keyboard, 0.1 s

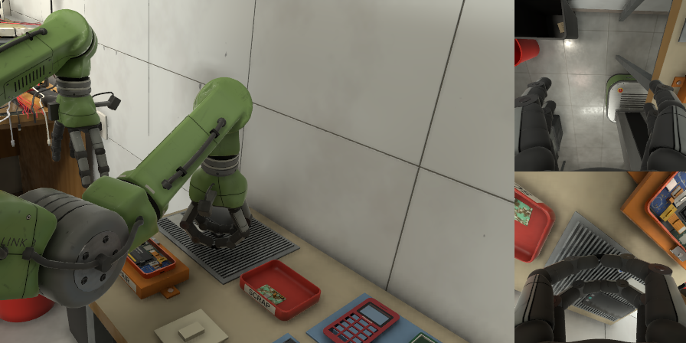R -29 427 663, 2 99 12, -99 0 15, 2, tips 18 -9 131, 18 9 131, -18 6 129, -18 -6 129. L -322 379 818, 0 100 0, 68 0 -73, 126, tips 18 74 147, 18 -74 147, -18 -74 147, -18 74 147. Base. Camera 1205, 4 40 92, 99 -10 0

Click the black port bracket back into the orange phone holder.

R> a13 r4 s8 q7 x2
